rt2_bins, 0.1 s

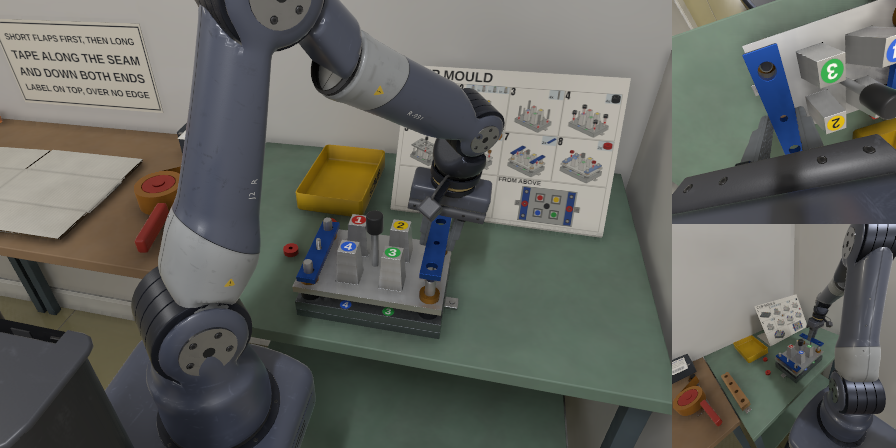R 375 -249 139, 13 13 -98, -1 99 13, 31. Base. Camera -297 -297 681, 76 24 -61, 27 -96 -5

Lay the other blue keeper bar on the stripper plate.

0 128 127 124 129 126 128 253 128 128 128
